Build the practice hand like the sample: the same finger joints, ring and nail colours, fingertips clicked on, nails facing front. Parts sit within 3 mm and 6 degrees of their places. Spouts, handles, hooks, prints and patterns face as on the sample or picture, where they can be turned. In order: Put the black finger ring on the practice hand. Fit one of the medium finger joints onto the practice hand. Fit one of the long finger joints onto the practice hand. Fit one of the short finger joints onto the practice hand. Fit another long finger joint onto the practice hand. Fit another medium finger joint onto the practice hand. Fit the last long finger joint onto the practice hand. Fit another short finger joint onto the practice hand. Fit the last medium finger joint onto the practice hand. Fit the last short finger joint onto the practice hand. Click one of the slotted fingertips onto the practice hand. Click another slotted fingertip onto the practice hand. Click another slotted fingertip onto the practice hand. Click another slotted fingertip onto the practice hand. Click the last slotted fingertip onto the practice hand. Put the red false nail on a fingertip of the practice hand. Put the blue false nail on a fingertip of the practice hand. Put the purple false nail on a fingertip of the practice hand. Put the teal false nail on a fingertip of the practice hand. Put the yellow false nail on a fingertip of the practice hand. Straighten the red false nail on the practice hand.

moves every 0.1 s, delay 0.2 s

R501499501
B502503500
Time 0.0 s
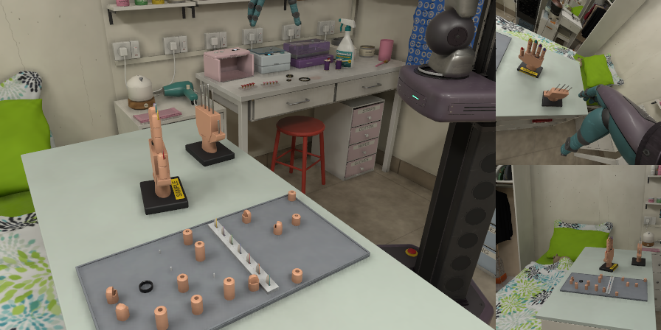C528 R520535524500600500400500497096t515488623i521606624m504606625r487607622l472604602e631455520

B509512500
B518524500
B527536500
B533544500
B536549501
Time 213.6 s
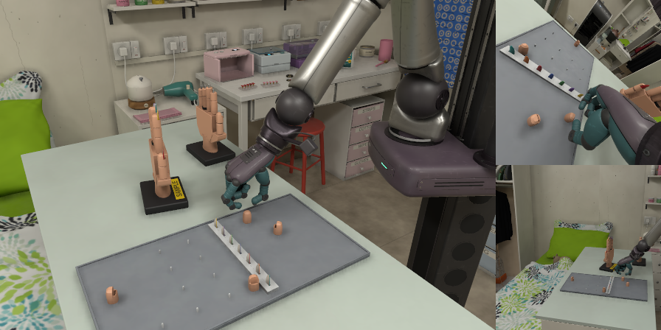C528 R500616428496600508415500447012t518528606i517566607m506543574r490540566l478539560e571492459

R502496499508459511500e487501531
R503497499507459512500e490502522
R503499500506459512500
R503500501505459512500
R502500501503459513500
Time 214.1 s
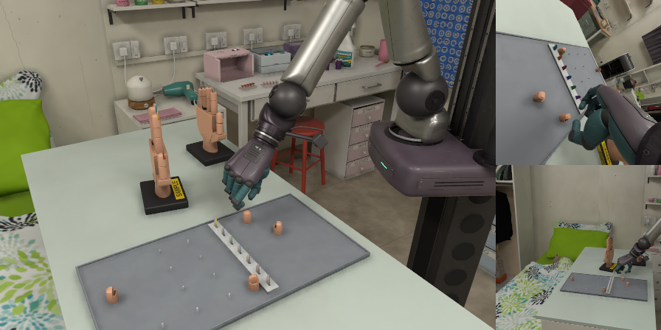C528 R500614428474596512458499409012t518528606i517566607m506543574r490540566l478539560e567492472

R502501502502459513500
R501502503500459513500
R501504503499464512500
R501508503498473509500
R501509502498483506500
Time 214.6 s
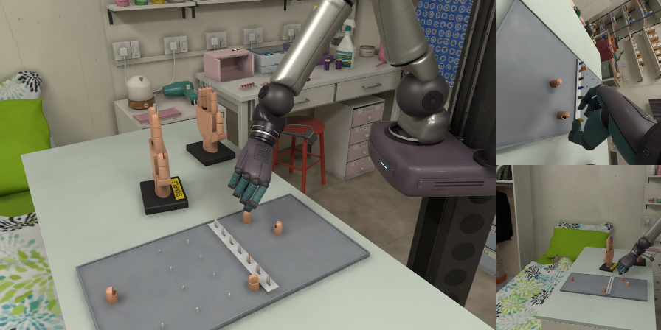C528 R499614427456590496509500400012t518528606i517566607m506543574r490540566l478539560e563493475

R501507501
hold
R501500500500499500500
hold
hold
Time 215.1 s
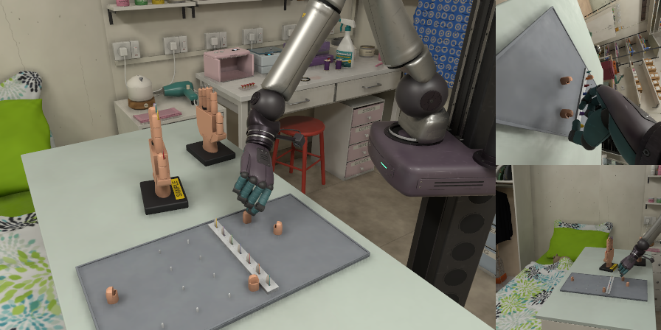C528 R499617427452586485528500404012t518528606i517566607m506543574r490540566l478539560e557497477

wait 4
R501504502
R501508502
R501513502
R501515501t500505500i501495500
R501515501
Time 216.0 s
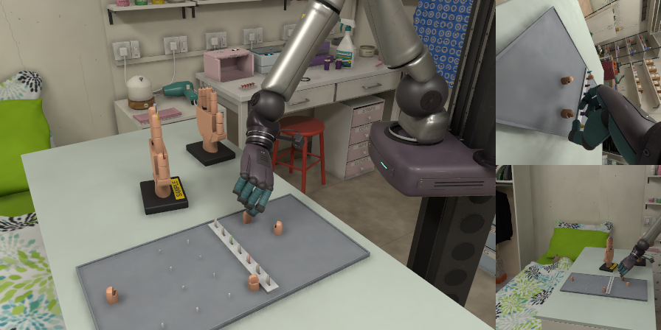C528 R499618427452587486529500404012t518528606i517566607m506543574r490540566l478539560e556498477

R501513501
R501509501i500496500
Rt500498500i499500500
Rt500500499i500497499m500500499r500500499l500500499
Rt501504497i501495497m500500497r500500497l501500497
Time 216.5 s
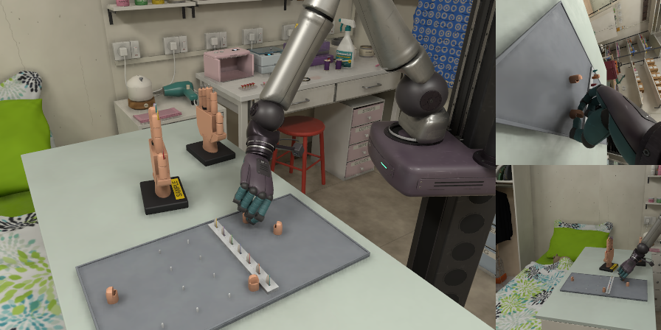C528 R499624427452587485529500404006t517532607i518562608m506543574r490540566l478539560e552501477

Rt501506497i501493497
Rt501503498i501496498m500500497r500500497
Rt500504498i501494498m500500497r500500497l501500498
Rm500500497l501500498
R501495501m500500497r500500497l500500498
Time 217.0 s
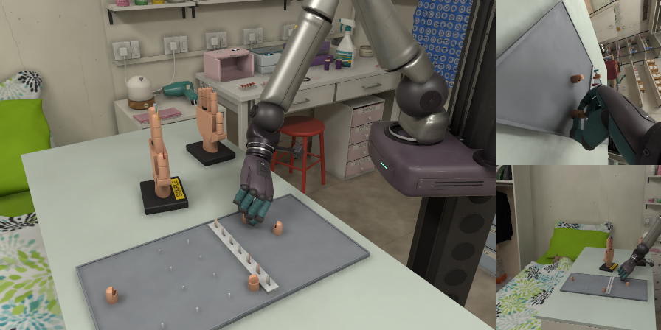C528 R499624427452587486529500404005t518532606i518561607m507543571r490540563l479539557e552501477

R500487501m500500497r500500497l500500498
R499474504500502500500
R498460509500504500500t500504498m500500497r500501497l500501498
R496449519500508500500
R493441531500514500500
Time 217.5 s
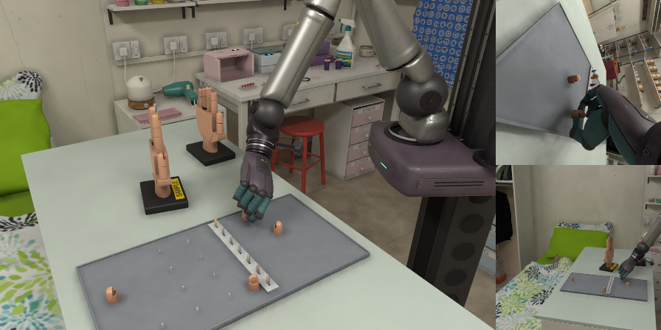C528 R499619428452587486528500404005t518532606i518561608m507544566r490540559l479539554e557497477

R490440542500519500500m500501498r499501499l500501498
R488442549500523500500
R487447553500525500500
R486452555500526500500m500501499r500502499
R486457556500526500500
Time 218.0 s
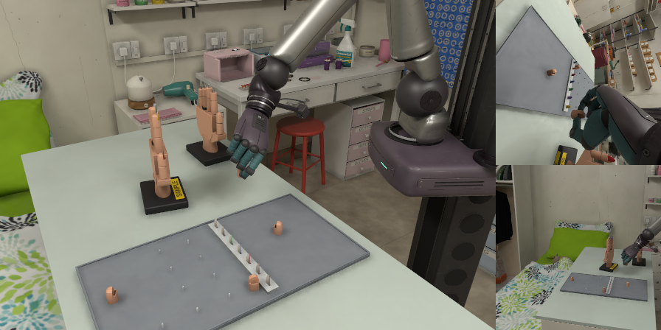C528 R495597442450587497506500400005t518532606i518561608m507544563r490541557l478541551e579487478

R486461556500526500500
R486465556500526500500
R485467556500526500500
R485470556500526500500
R485472556501526500500
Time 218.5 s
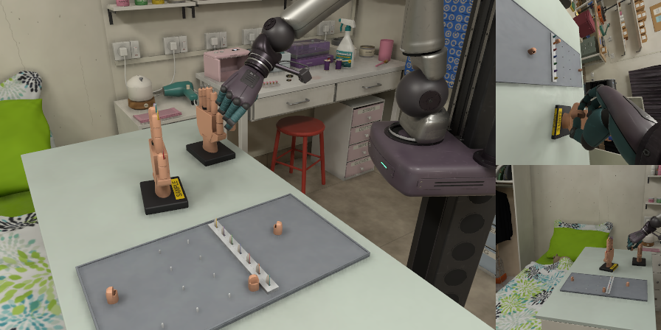C528 R490582463452587513473500404006t518532606i518561608m507545562r490543556l478541551e590484479

R485474556501526500500
R485477555501526500500
R484480555500526501500
R484484556500526501500
R485490554500524501500
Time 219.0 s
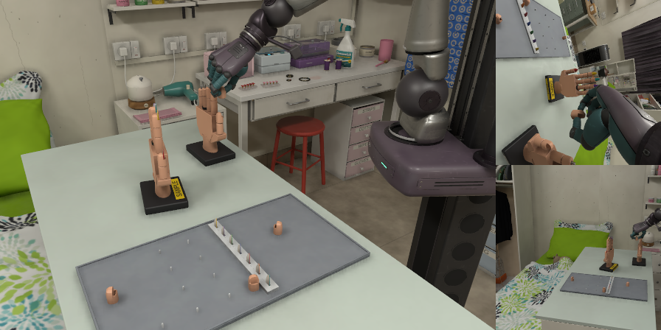C528 R483570488461587531438500422006t518532606i518561608m507545562r490543556l478541551e594483479

R487498549501522500500
R490506538501517500500i501493496l500501500
R494513524500511500500t499505498
R497513512500506500500
R500509505
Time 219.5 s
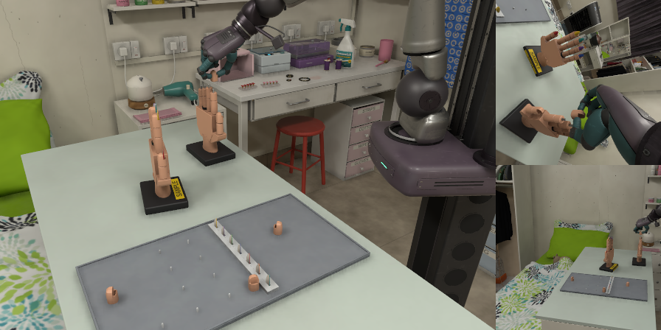C528 R478568508472587541417500444006t518532606i518561608m507545562r490543556l478542551e588484479

hold
hold
hold
Ri501492496
hold
hold
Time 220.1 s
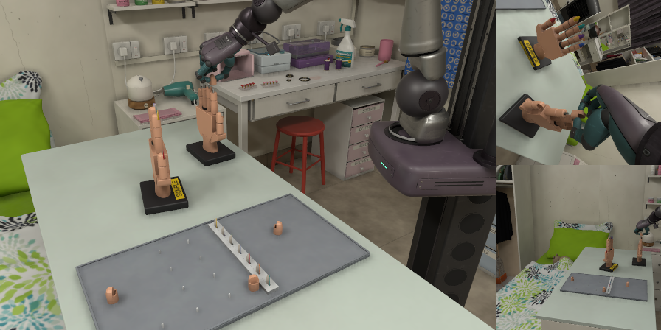C528 R478571510474587542415500447006t517532606i518561608m507545562r490543556l478542551e587484479

R501499499i502492496
hold
Rt501506497
Ri501491495
hold
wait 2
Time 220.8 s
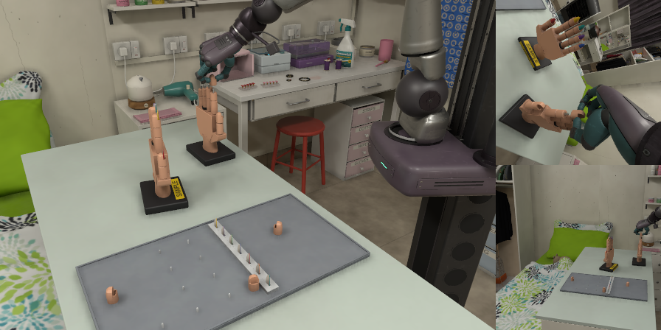C528 R478571510474587542415500447006t518532606i518561608m507545562r490543556l478542551e587484479

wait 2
R501503501t500513493i503485491m500499502r500500501l501499501
R501506501500501500500t502523487i505478484
R501510501t503527482i506474479m500500501
R501511501t503528481i504473478
R502512500i506473479r500500499
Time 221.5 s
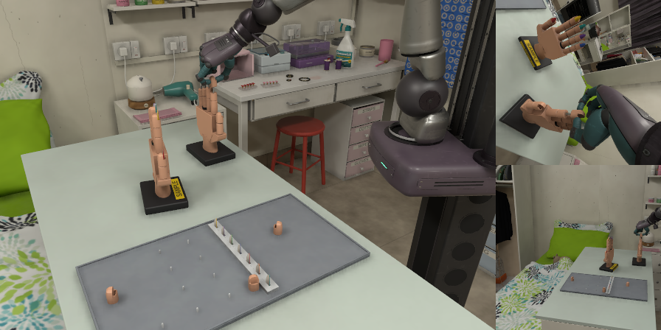C528 R478573510474587542415500448005t518532607i519560608m507544564r490543557l478541552e586485479

R502512500m500500499l500501499
R502513500t504528481
R502515500
R502517500
R502516500
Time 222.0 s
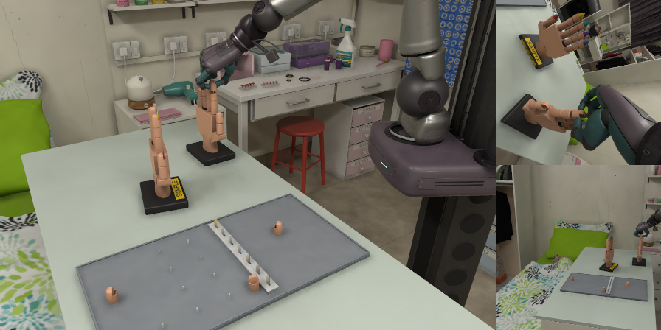C528 R478576510474587543415500448005t516533606i518561608m507545563r490543556l478542551e584485480

R502516500
hold
R501509499i506472481
R501505499
R500502499
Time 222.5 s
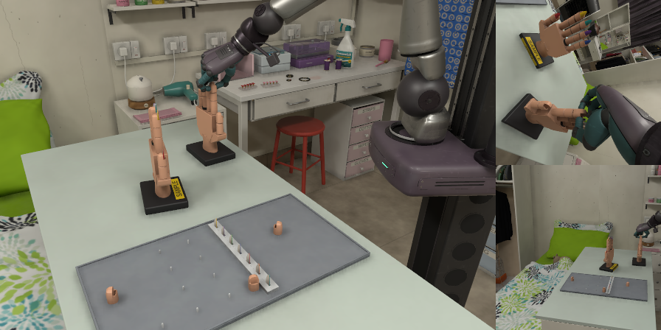C528 R478577510473586543414499448004t515535604i518562607m507545563r490543556l478542551e584485480

R500499499
hold
hold
hold
hold
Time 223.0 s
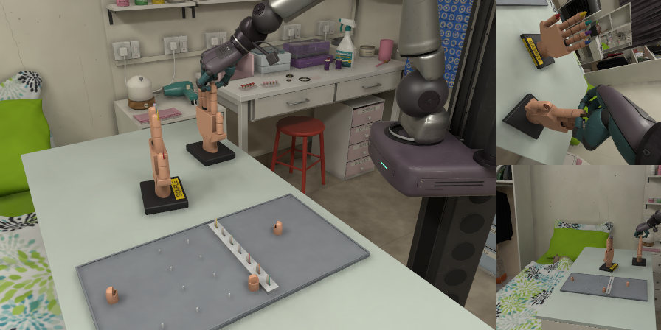C528 R478577510474587542415500448003t515534606i518561608m507545563r490543556l478542551e584485480

R501500500
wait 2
R501500500501505502500
R501500500502511505500
R502500500503516507500
R502500500503517507500
R501500500502513506500
R501500500
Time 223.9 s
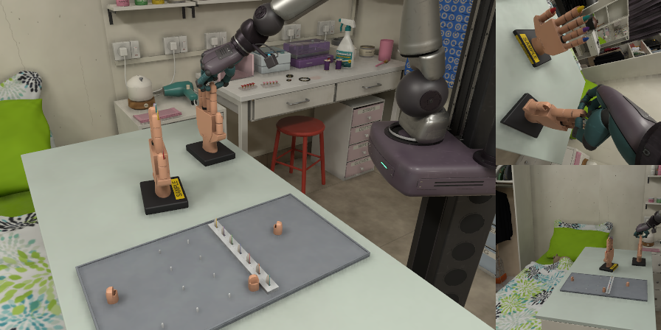C528 R478577510475585546410498456003t515535606i518561608m507545563r490543556l478542551e585485478

hold
hold
hold
hold
hold
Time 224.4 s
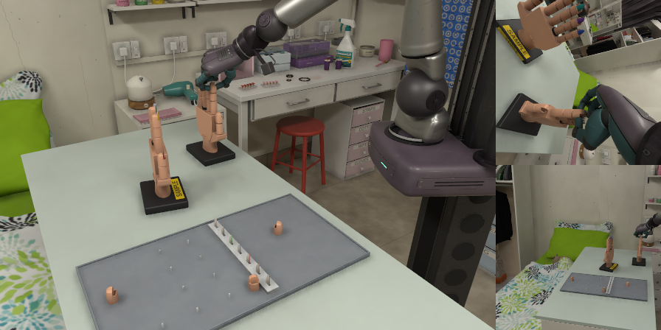C528 R478577510476583550406493466003t515535606i518561608m507545563r490543556l478542551e585485474

hold
R501498501t504515492i503484492
R501497501t499500500i500499500
R501496501t500498500i500502500
R501496501t499496501i500505500
R501496501t500489499i500510499m500499503r500499502l500499501
Rt501487501i499512499m500499507r500497503l501497503
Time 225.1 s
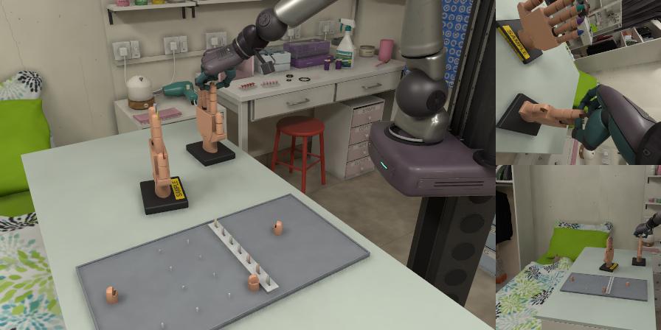C528 R478576510476583550406494466007t515532606i518563608m507545563r490543556l478542551e586485473

Rt502491501i499507500m500498507r500498506l500499504
Rt502497500i499502500m500499507r500499504l500499503
Rm500500505r500500503l500499506
Rr500500502
R501495499r500500502
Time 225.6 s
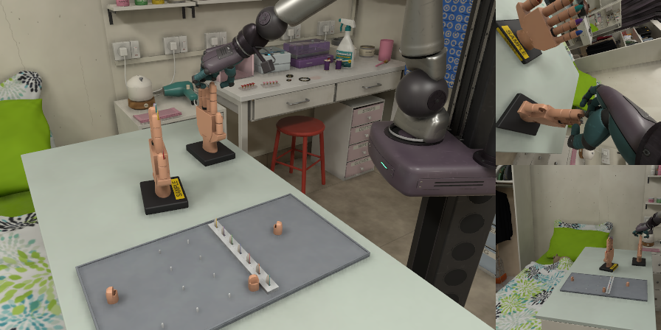C528 R478575510476583550406494466022t516521607i517573608m507543572r490540562l478540555e586485473

R502487497r500500502
R504479487498499499500m500500501r500500502
R506476471496498498500r500500502
R509479454494497497500r500500502
R512484439492497496500
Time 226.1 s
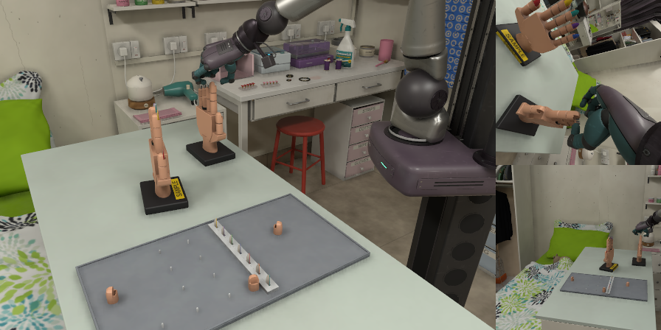C528 R479571508476584549406494466022t517521606i517573608m507543574r490540564l478539559e588485471

R514490431490496495500e523500481
R515495426489496494500e520503475
R515499424489495494500e516506466
R515501423490495494500e514510457
R515503423490495494500e512513450
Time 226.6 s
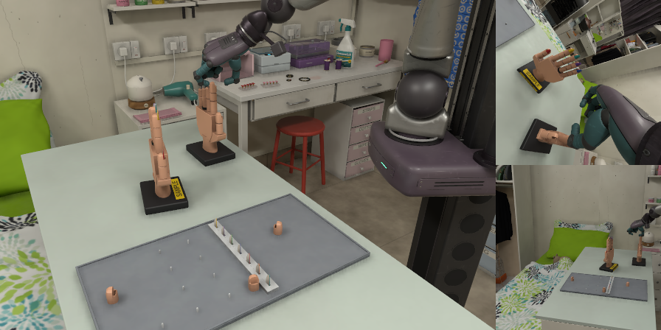C528 R484567479480591536408495461022t517521606i517573608m507543574r490540566l478539559e598485461

R515505424489495494500e511514454
R514508425489495494500e509513464
R514510425489495494500e507510475
R514512426490495493500e504509480
R514514426490495493500e501508482
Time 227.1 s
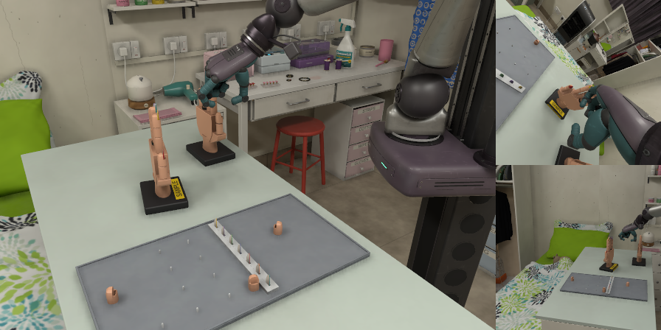C528 R489569450485596523410497456022t517521606i517573608m507543574r490540566l478539559e602489446

R514518427490495493500e499509481
R514520427490495493500e496510481
R514525430490496493500
R513529434491496494500
R511533446492497495500
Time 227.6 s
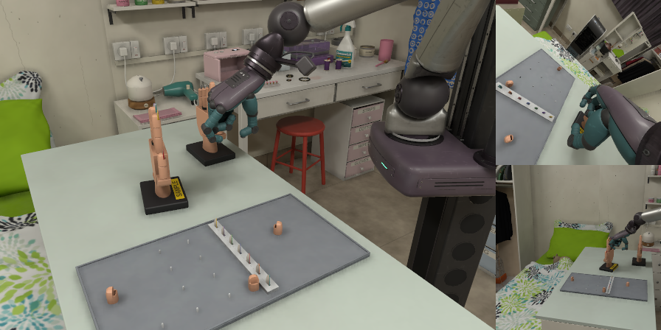C528 R494576419494599509413499450022t517521606i517573608m507543574r490540566l478539559e602493437

R508534461494497496500
R505528477
R503517490
hold
hold
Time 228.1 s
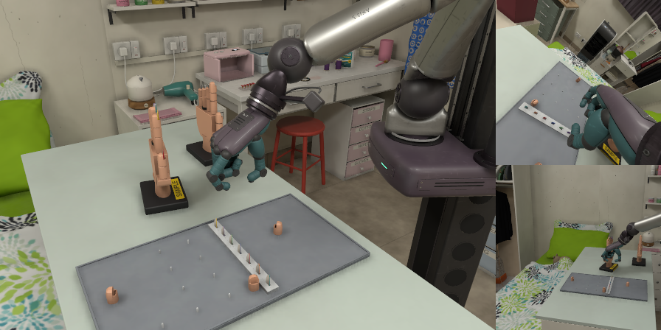C528 R497589400500600501415500447022t517521606i517573608m507543574r490540566l478539559e597498429

R501500501
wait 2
R500499500499500501500
R499499499
R497498498497499503500
R493497496496498505500
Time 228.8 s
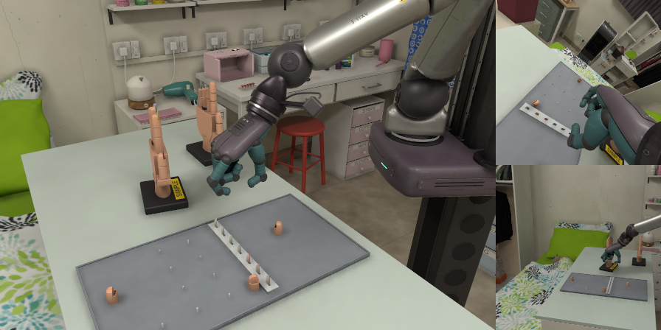C528 R498590400500600500415500447022t517521606i517573608m507543574r490540566l478539559e597498429

R490495495494497507500
R487494495494498508500
R484492496493499510500
R482491498494500511500
R480489501495501513500
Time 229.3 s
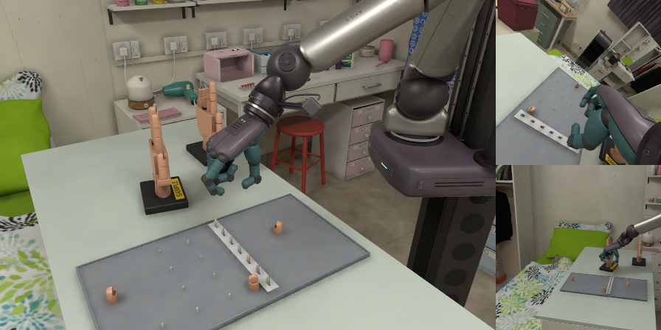C528 R494589398493600494417491445022t517521606i517573608m507543574r490540566l478539559e594496433

R480490505496503513500
R481490508498505512500e487493519
R483492510499507510500e487493519
R485495511501507507500e486494520
R489498511503507504500e487495518
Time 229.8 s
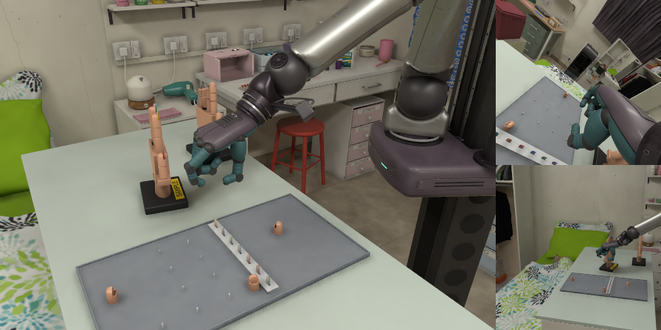C528 R485585398475596488419473449022t517521606i517573608m507543574r490540566l478539559e588493441

R494501511504507501500e488496517
R500503510505506498500e489496517
R506506510505505495500e490496517
R511508508505503492500e491496517
R516509505505501490500e492496516
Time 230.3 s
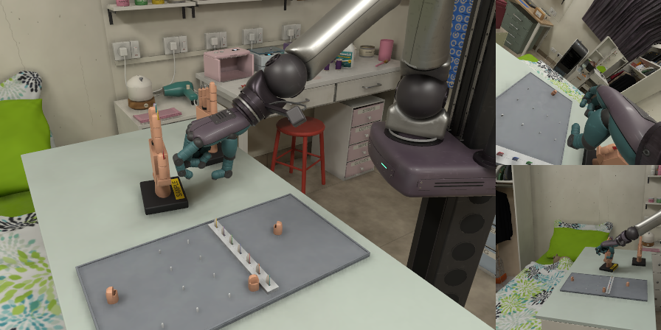C528 R481585402471596495415472456022t517521606i517573608m507543574r490540566l478539559e583491449

R520508501504499488500e493497516
R523508498503497488500e494497514
R524506496502496488500e495498513
R524504494501495489500e496498512
R522502493500494490500e497498511
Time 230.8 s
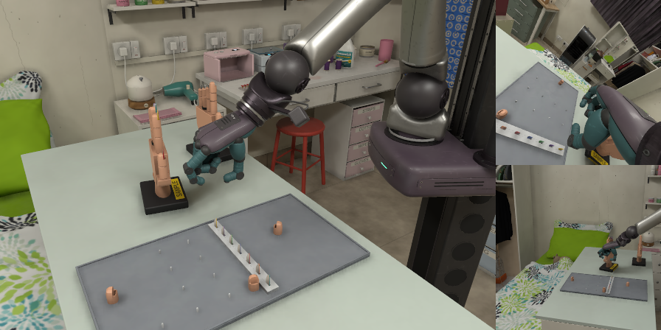C528 R488589403485599501412487455022t517521606i517573608m507543574r490540566l478539559e581490455

R519501493499494491500e497499509
R516500494499495493500e497499507
R512499495499496495500e498499505
R508499498e499499503
Re499500501
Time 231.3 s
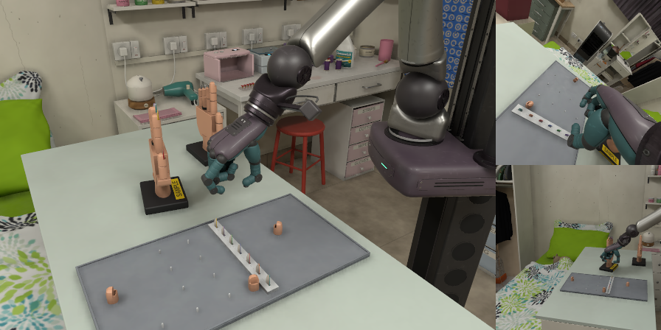C528 R496590400498600501414498448022t517521606i517573608m507543574r490540566l478539559e580489458

R502499501500500499500
hold
hold
hold
R496493498t500503500i500496500
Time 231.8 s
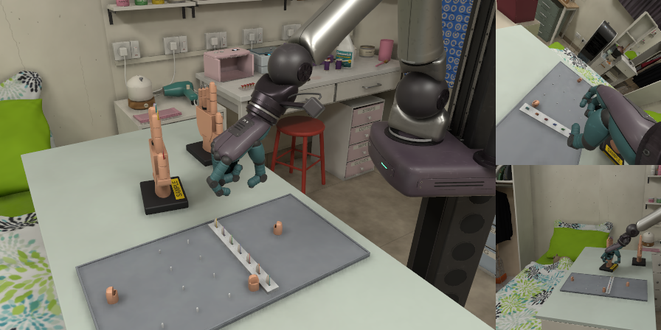C528 R497590400500600500415500447022t517521606i517573608m507543574r490540566l478539559e580489459

R489487495500502500500t501505500i501495500
R475486487499505500500i501495500
R461492479500508500500
R448501472500511500500t500502500
R440510468500512500500
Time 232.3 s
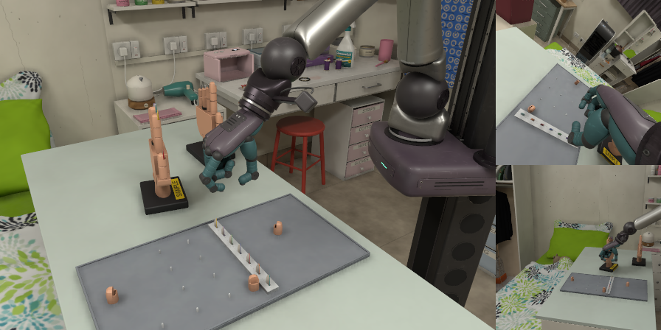C528 R491587396500600500413500451015t517526606i518567608m507543574r490540566l478539559e577491456

R437517467500513501500t499498500i500498500
R437523467499513501500t500504498i501493497m500500498r500500498l501501499
R439529467499513501500t500501499i500498499m499500500r499500500l501500500
R441534468499513501500t500501500i499502500
R444540470500512501500i499504502m500500501r500500501
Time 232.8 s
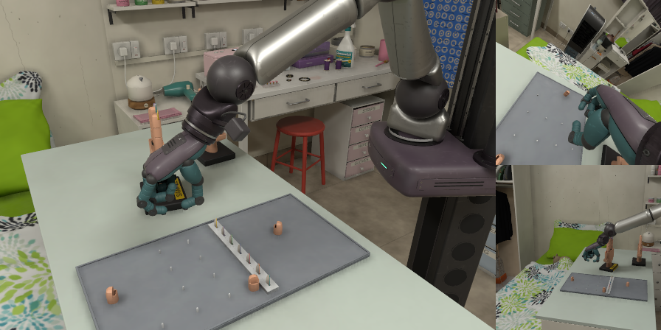C528 R468592384501600500406501465011t517528606i518563606m507543573r490540565l479539559e564503441

R450545473500510501500
R461546480500508501500
R473544486499506501500
R485535493
R494526497
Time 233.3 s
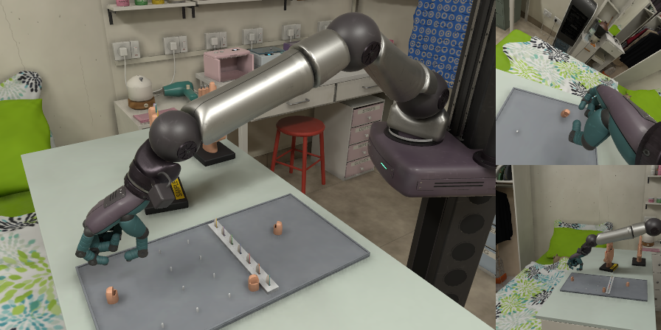C528 R446611372501600500402501480012t517527606i517566608m506543574r490540566l479539559e546534426

R499515499
hold
hold
hold
hold
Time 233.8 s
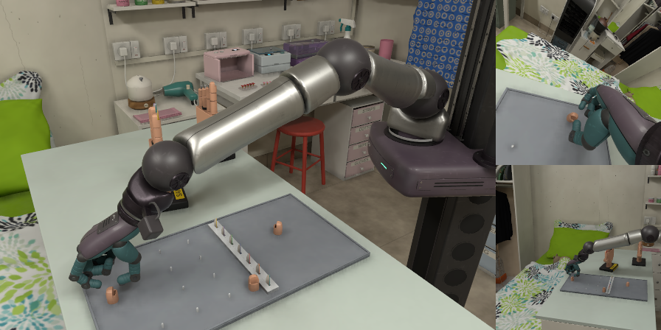C528 R444618371500600500402500482012t517527606i517566608m506543574r490540566l479539559e544540424

hold
hold
R501498502
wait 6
R500503502
R500507502
R500512502
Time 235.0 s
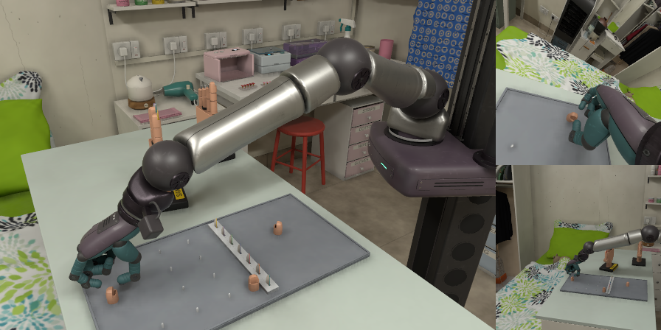C528 R444618372500600499402500482012t517527606i517566608m506543574r490540566l479539559e544540424

R500514501t501504501i501495500
R501514501
R501513501i501495500
R501509501t500503500i500496500
R501504501i500497500
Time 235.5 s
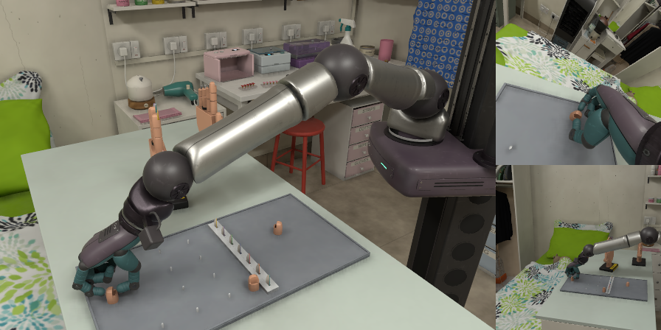C528 R444623372500600499402500482007t518531607i518562608m506543574r490540566l479539559e543542424

Rt500500499i500498499
Rt501503497i501495497m500500497r500500498l500501498
Rt501506497i502493496r500500497l501500497
Ri501494497m500500497
Rt500507498i501492497m500500497r500500497l501500497
Rm500500497r500500497
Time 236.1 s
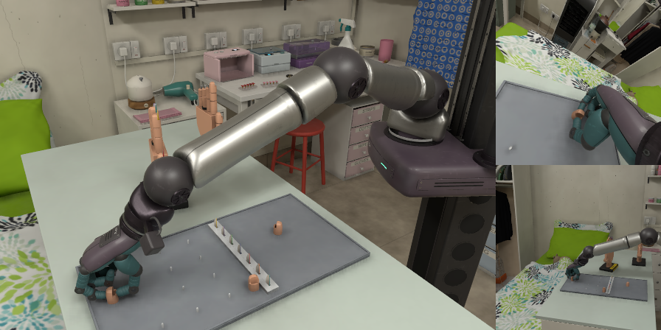C528 R444625372500600499402500482005t518532606i519560607m506543572r490540564l479539557e543544424

R501496501m500500497l500500498
R501491501m500500497r500500497l500500498
R502486505500497500500
R504483512500492500500i502492496m500500497r500501497l500501498
R506485520500486500500
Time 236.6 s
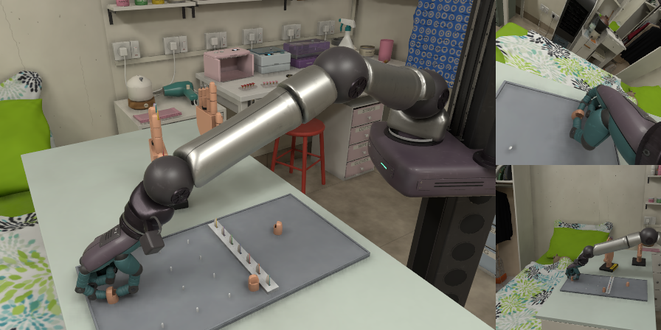C528 R444624372500600500402500481005t518532606i518560608m507543567r490540560l479539554e543542424

R507491526500481500500
R508496528500479500500m500501498r499501499l500501499
R508501528500479500500
R508505523500482500500
R506510516499487500500m500501499r500501499l500501499
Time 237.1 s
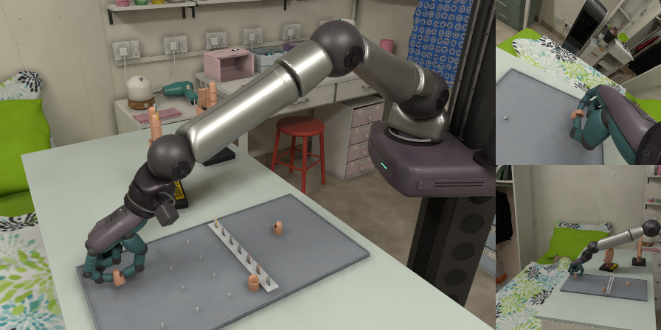C528 R446620380500600500408500461005t518532606i519560608m507544564r490541557l479541552e540531436

R504513509499492500500
R502513505
R502510503
R501505502
hold
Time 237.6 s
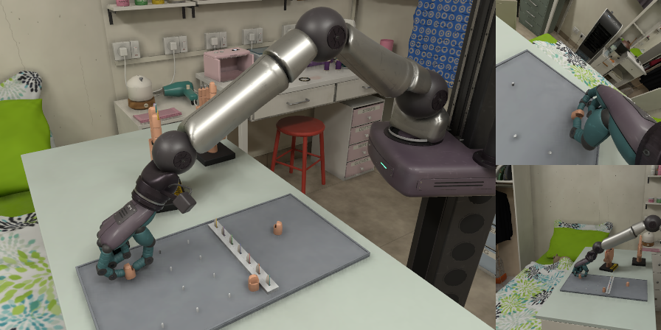C528 R448624385500600500415500448005t518532606i519560608m507545563r490542556l478542551e536530443

hold
R501499501500500500500
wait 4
R501499501
hold
hold
Rr500501500
R501500501t501503499i500496498
R501501501t500499500i500501500r500499500
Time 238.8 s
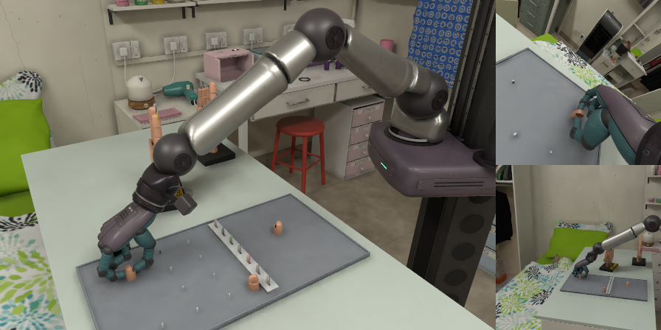C528 R448625385500600499415500447005t518532606i519560608m507545563r490542556l478542551e536530443

R501502501t500497500i500502500r500499500
Rt500495500i500505500
Rt499494501i499506500m500499503r500499502l500499502
Rt500497500m500498507r500499504l500499503
Ri499502500m500498507l501498506
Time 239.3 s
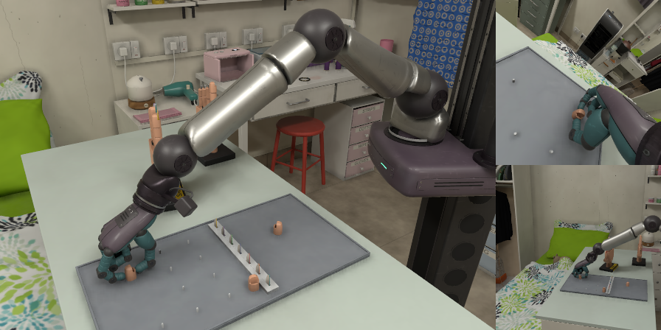C528 R448626385500600499415500447012t518527607i519565608m507545563r490541557l478542551e536530443

Rt500501500m500499507r500500506l500499504
Rt500501500m500500505r500500505l500500503
R501498501r500500504l500500502
R501492501m500501502
R501484501r500500502
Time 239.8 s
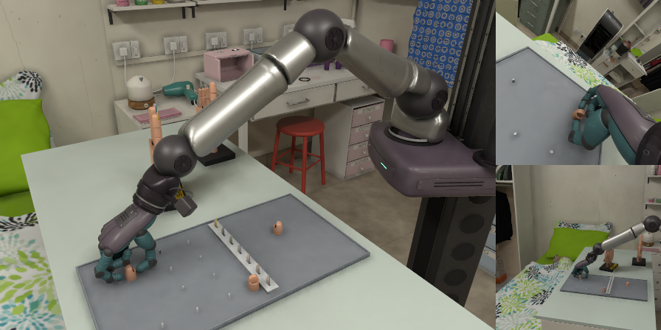C528 R448625385500600499415500447013t517527607i518567608m507543573r490540564l478540557e536530443

R501478501503500502500l500500501
R501477501507500504500
R501481500512500507500
R501486500516500510500
R501491500519500512500l501499501
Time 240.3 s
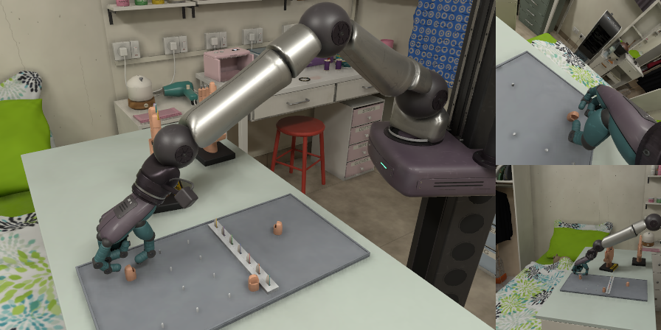C528 R448619385498600504415500447013t517527607i518567608m507544574r490540566l478540558e538527442

R502493500520500512500
R502495500520500512500
R501496500519500513500
R501499500517500511500
R501503500513500509500
